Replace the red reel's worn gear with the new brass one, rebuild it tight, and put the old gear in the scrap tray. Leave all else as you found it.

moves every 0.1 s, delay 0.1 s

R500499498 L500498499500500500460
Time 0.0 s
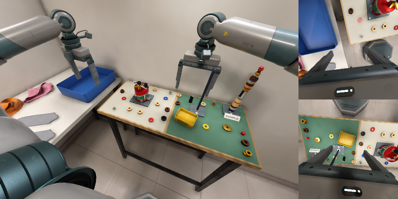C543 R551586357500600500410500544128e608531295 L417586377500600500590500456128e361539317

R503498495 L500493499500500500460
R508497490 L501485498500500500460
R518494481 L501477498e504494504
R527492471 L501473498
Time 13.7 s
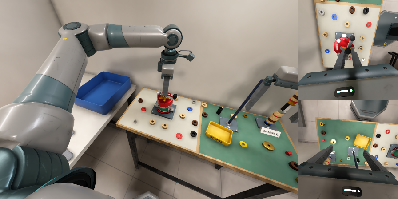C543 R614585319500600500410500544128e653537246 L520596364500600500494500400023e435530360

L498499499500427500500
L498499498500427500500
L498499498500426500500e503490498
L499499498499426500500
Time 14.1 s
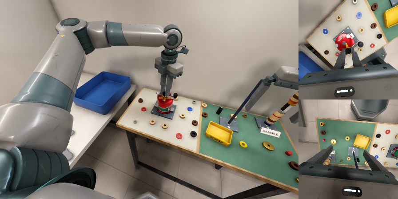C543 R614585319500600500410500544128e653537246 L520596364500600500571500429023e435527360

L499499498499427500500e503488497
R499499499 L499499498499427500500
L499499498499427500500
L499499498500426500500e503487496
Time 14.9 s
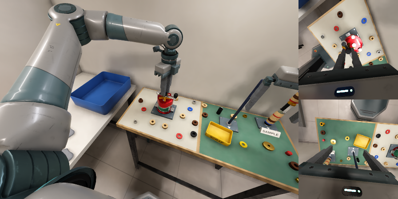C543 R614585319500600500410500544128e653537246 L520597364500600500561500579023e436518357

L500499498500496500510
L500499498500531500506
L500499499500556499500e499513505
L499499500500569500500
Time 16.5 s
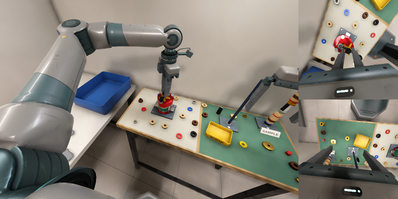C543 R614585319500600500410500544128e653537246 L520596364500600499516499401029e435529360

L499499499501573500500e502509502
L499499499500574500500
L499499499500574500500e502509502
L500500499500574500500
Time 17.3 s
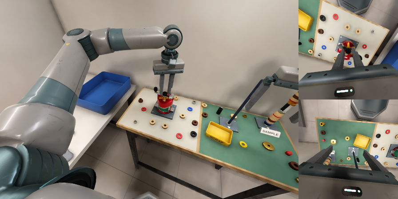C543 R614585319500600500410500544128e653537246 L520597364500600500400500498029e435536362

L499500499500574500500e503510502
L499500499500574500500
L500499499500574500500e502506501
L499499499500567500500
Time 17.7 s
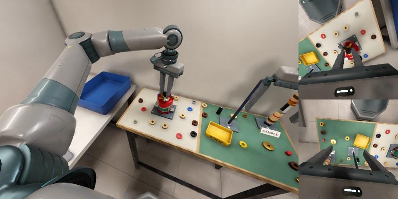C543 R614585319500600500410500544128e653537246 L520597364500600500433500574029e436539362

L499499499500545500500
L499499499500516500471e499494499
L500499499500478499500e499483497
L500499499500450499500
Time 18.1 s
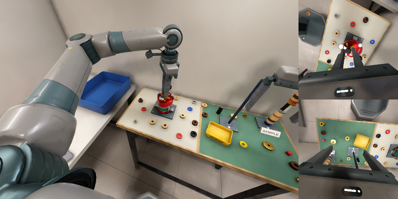C543 R614585319500600500410500544128e653537246 L520596364500600500485500599024e436539362

L500499499500433500500
L499499499500428500500e501489498
L499499499500427500500
L499499499500426500500
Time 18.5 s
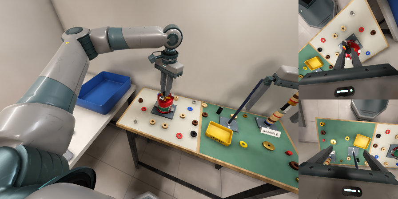C543 R614584319500600500410500544128e653537246 L520596364500600500429500570023e435534361

L499499499500428500500e502493499
L499499499500430500500
L499499499500430500500
L499499499500429500500
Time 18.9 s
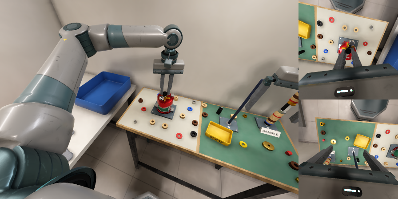C543 R614585319500600500410500544128e653537246 L520597364500600500400500494023e435531361

L499499499500427500500
L499499499500427500500
L499499499500426500500e502492498
L499499499500426500500
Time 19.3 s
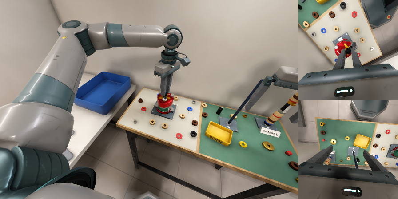C543 R614585319500600500410500544128e653537246 L520597364500600500437500422023e435529360

L499499499500426500500
L499499499500426500500e502488497
L499499499500426500500
L499499499500426500500
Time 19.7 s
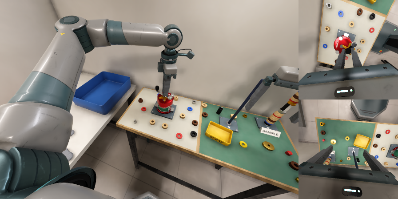C543 R614585319500600500410500544128e653537246 L520596364500600500517500401023e435526359

L499499499500426500500e503488497
L499499499500426500500
L499499498500426500500e503486496
L499499498500426500500
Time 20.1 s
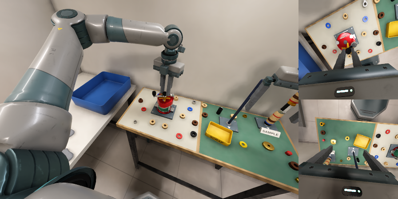C543 R614585319500600500410500544128e653537246 L520597364500600500586500448023e435521358

L499499498500426500500e504486495
L499499498500426500500
L499499498500428500500e504484494
L499499498500445499500
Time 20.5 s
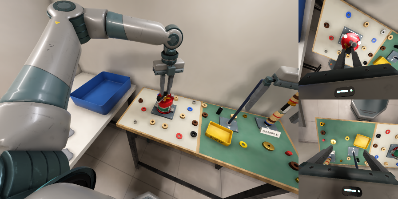C543 R614585319500600500410500544128e653537246 L520596364500600500595500531023e436516356

hold
L499499498500488499500
hold
hold
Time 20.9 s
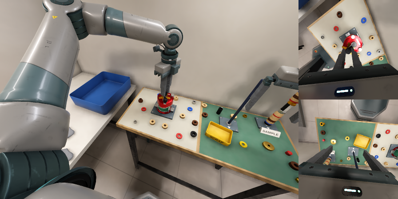C543 R614585319500600500410500544128e653537246 L520596364500600500570500572023e437513355

hold
L500499498500524500510
L500499498500548500506
L500499499500568500500e500515506
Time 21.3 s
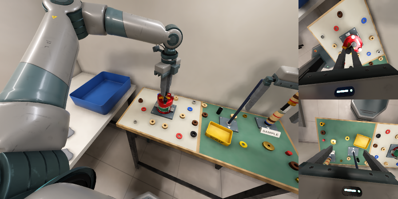C543 R614585319500600500410500544128e653537246 L520596364500600500572500569025e436513355

L499499500500573500500
L499499500500574500500
L499499499500574500500e500517506
L499499499500574500500
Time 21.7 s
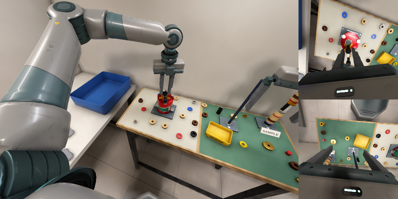C543 R614585319500600500410500544128e653537246 L520596364500600500600500496029e436518357

L499499499500574500500e501514505
L499499500500574500500
L499500499500574500500e502513504
L500499499500574500500
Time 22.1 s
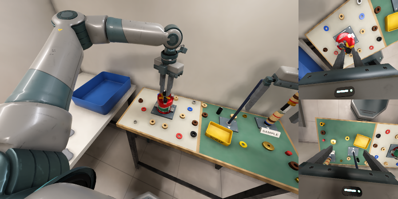C543 R614585319500600500410500544128e653537246 L520596364500600500563500422029e435523359

L500500499501574500500
L500499499501574500500e501511503
L499499499500574500500
L499499499500573500500
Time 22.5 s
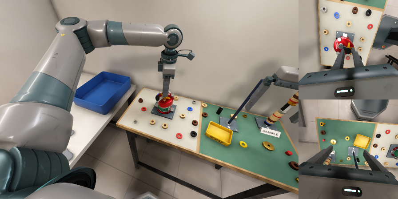C543 R614585319500600500410500544128e653537246 L520596364500600500482500402029e435528360

L500499500500573500500e502511503
L499500500500574500500
L500499499500574500500
L499499499500574500500e502509502
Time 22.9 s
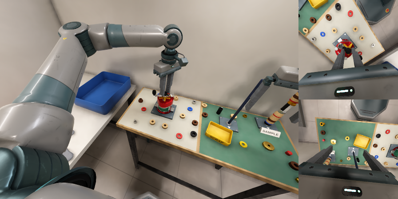C543 R614585319500600500410500544128e653537246 L520596364500600500414500449029e435531360

L500499499500574500500
L499499499500574499500
L500499499500574499500e501509502
L499499499500574500500
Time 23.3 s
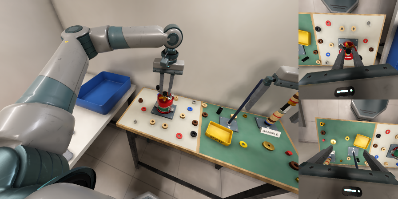C543 R614585319500600500410500544128e653537246 L520596364500600500405500531029e435534361

L499499499500574500500
L499499499500572500500
L499500499500554500500e501506501
L499500500500530500471
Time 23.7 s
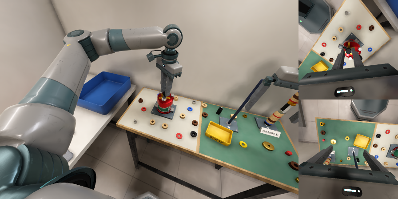C543 R614585319500600500410500544128e653537246 L520596364500600500461500592029e435537362

L500499499500493500500
L500499499500461500500
L500498499500438500500
L500498499500429500500e501493499
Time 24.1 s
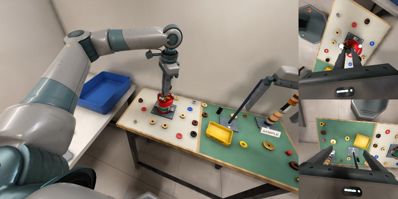C543 R614585319500600500410500544128e653537246 L520596364500600500471500596023e436537362

L500498499500426500500
L499498499500426500500
L499499499500426500500e499490498
L499498499500426500500
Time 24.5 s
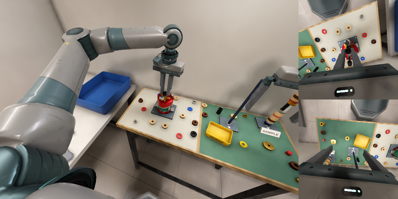C543 R614585319500600500410500544128e653537246 L520596364500600500409500542023e435535361

L499498499500426500500
L499498499500426500500
L499498499500426500500e502490498
L499499499500426500500
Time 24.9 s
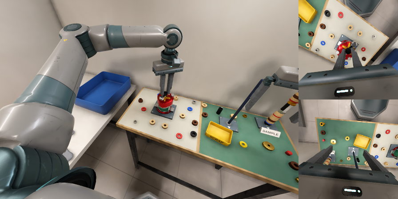C543 R614585319500600500410500544128e653537246 L520596364500600500409500459023e435532361

L499499499500426500500
L499499499500426500500e504490498
L499499499500426501500
L499498499500426501500e503487497
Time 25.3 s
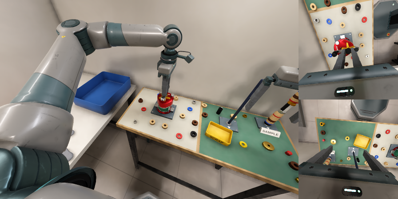C543 R614585319500600500410500544128e653537246 L520596364501600500471500404023e435528360

L499498499500426500500
L499499499500426500500e502486496
L499499499500426500500
L499499499500426500500
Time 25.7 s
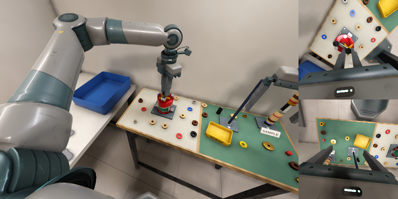C543 R614585319500600500410500544128e653537246 L520596364500600500553500415023e435524359

L499499498500426500500e503487496
L499499498500426500500
L499499498500426500500
L499499498500426500500e504487496
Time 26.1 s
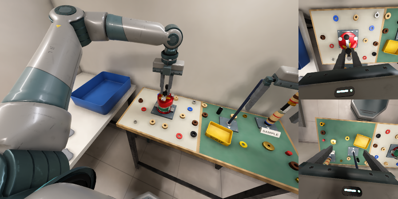C543 R614585319500600500410500544128e653537246 L520596364500600500599500485023e436519357

L499499498499426500500
L499499498500427500500e505484494
L499499498500427500500
L500499498500439500500
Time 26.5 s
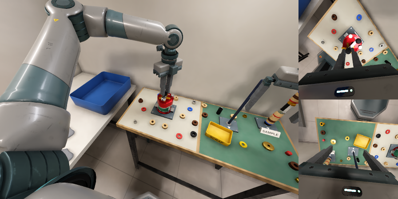C543 R614585319500600500410500544128e653537246 L520596364500600500576500565023e436514355

L500499498500461500500
L500499498500496499510e502499500
L500499499500531499506e500507503
L500499499500557500500
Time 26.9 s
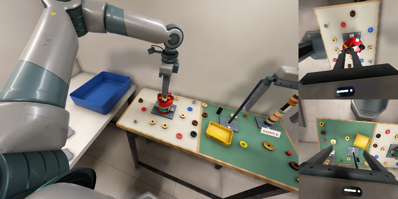C543 R614585319500600500410500544128e653537246 L520596364500600500534500594025e437511354

L499499499500569500500
L499499500500573500500e499517507
L499499500500573500500
L499499499500574500500
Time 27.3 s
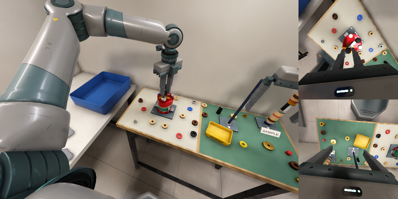C543 R614585319500600500410500544128e653537246 L520596364500600500587500550029e436515356

L499499499500574500500e500516506
L499500499500574500500
L499499499500574500500
L499500499500574500500e501513504
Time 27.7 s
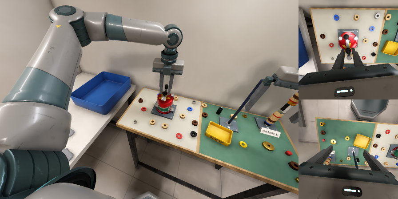C543 R614585319500600500410500544128e653537246 L520596364500600500594500467029e435520358

L499499499501574500500
L500499499501571500500
L500499499501552500500
L499499499500527500471
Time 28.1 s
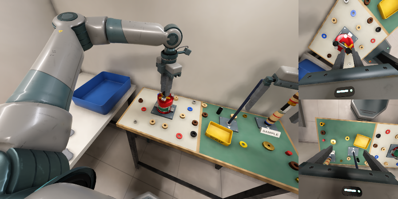C543 R614585319500600500410500544128e653537246 L520596364500600500537500407029e435524359

L499499500500489500500
L499499499500458500500e503492498
L499499499500436500500
L499499499500428500500
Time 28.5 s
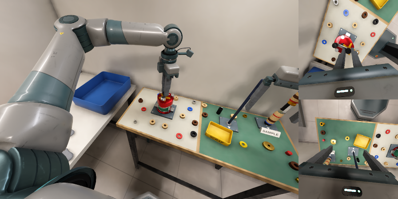C543 R614585319500600500410500544128e653537246 L520596364500600500532500405023e435525359

L499499499500426500500e504488497
L499499499500426500500
L499499499500426500500e504486496
L499498499500427500500
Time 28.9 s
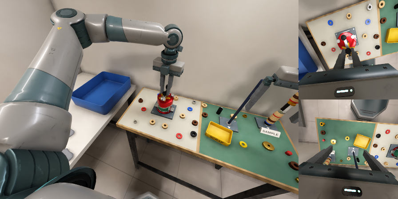C543 R614585319500600500410500544128e653537246 L520596364500600500592500460023e435521358

L499498499500427500500e504485495
L499497499500426500500
L499497499500426500500e505483494
L499497499500426500500
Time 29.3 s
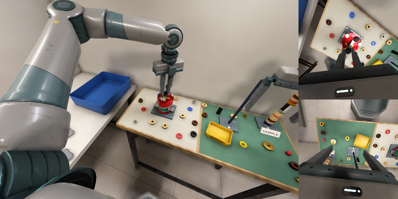C543 R614585319500600500410500544128e653537246 L520596364500600500590500543023e436516356

L500497499500435499500
L499498499500457499500
L500498499500479499500
hold
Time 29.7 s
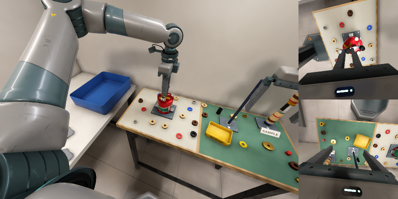C543 R614585319500600500410500544128e653537246 L520595364500600500537500593023e437511354

hold
hold
L498489499500509500500e501496498
L495481498500521500500
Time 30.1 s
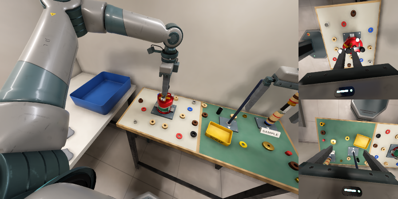C543 R614585319500600500410500544128e653537246 L520595364500600500531500595023e437511354

L486481497500538500500
L476491494500552500500
L463508492500563500500e465521503
L455522490500568500500e458526502
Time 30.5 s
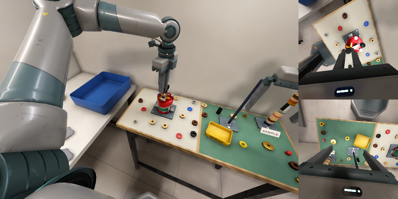C543 R614585319500600500410500544128e653537246 L515591363500600500569500572023e432511354

L453534489500571500500
L457541489500573501500
L465547491500574501500e470539504
L474551494500574501500e480538505
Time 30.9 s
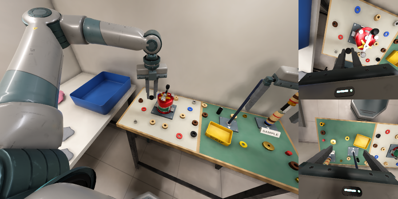C543 R614585319500600500410500544128e653537246 L501602360500600500600500498023e418521354

L484557496500574500500e490537506
L492560497500572500500e499537508
L497556498501559500500e504534508
L499548498501542500500e506528507
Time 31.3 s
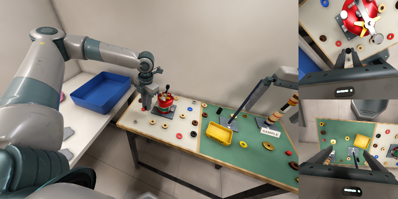C543 R614585319500600500410500544128e653537246 L495621359500600499565500424023e412533356

L499535499501523500500e506520505
L500523499e503511503
L500511500
L500504499
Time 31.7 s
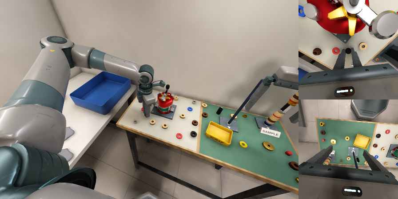C543 R614585319500600500410500544128e653537246 L495633359500600500541500409023e414541357

hold
hold
L499500499500500499510
hold
hold
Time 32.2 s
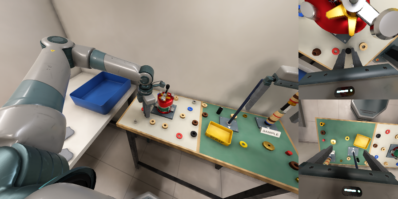C543 R614584319500600500410500544128e653537246 L495633359500600500541500409034e414541358

L500499499500500500500
L500497499
L500488500500506500500
L500476500500514500500
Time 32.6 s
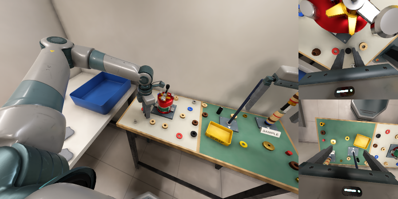C543 R614584319500600500410500544128e653537246 L495633358500600500541500409033e414541357

L500457499500533500500
L500443499500550500497
L501434499500563500500e496470493
L502433500500567501500
